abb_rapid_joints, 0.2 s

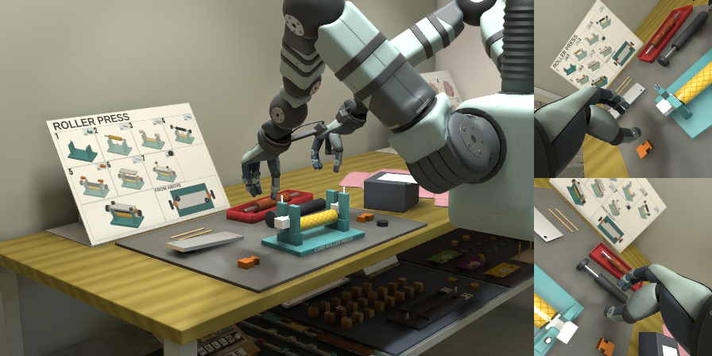R joints 145 12 33 110 34 -1 6, 542 -111 150, 1 9 -100, 100 -8 0, 40, tips 13 13 105, 20 66 105, 6 66 105, -8 34 55. L joints 149 26 31 121 32 3 -10, 499 151 145, -1 -8 -100, -100 9 1, 36, tips 12 -15 104, 20 -64 105, 5 -63 105, -8 -34 55. Torso joints 669. Base. Camera -460 1219 493, 65 -73 -22, -75 -66 -2
T_ROB_R: MoveAbsJ [144.7,12.1,33.3,109.7,34.0,-0.9,6.0], vmax, fine, tool0;
T_ROB_R: g_MoveTo 40.5;
T_ROB_R: Set_thumb [12.5,13.0,104.7];
T_ROB_R: Set_index [19.6,65.8,105.4];
T_ROB_R: Set_middle [5.5,66.3,105.3];
T_ROB_R: Set_ring [-8.0,34.1,55.0];
T_ROB_L: MoveAbsJ [148.8,26.4,31.3,121.3,32.1,3.3,-9.7], vmax, fine, tool0;
T_ROB_L: g_MoveTo 35.9;
T_ROB_L: Set_thumb [12.4,-15.1,104.4];
T_ROB_L: Set_index [20.1,-63.9,104.9];
T_ROB_L: Set_middle [5.4,-63.4,105.0];
T_ROB_L: Set_ring [-8.3,-34.0,55.0];
Set_torso [669.3];
Set_base [0.0,0.0,0.0];

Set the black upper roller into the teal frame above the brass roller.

T_ROB_R: MoveAbsJ [137.8,10.5,29.9,99.1,31.0,-2.5,-1.6], vmax, fine, tool0;
T_ROB_R: g_MoveTo 42.1;
T_ROB_R: Set_thumb [12.5,11.5,104.7];
T_ROB_R: Set_index [19.6,66.4,105.4];
T_ROB_R: Set_middle [5.5,66.4,105.2];
T_ROB_R: Set_ring [-8.0,34.3,54.5];
T_ROB_L: MoveAbsJ [147.1,29.2,26.8,123.1,32.2,8.4,-13.4], vmax, fine, tool0;
T_ROB_L: g_MoveTo 35.7;
T_ROB_L: Set_thumb [12.5,-15.2,104.4];
T_ROB_L: Set_index [20.1,-64.2,104.9];
T_ROB_L: Set_middle [5.4,-63.1,105.0];
T_ROB_L: Set_ring [-8.3,-33.8,54.6];
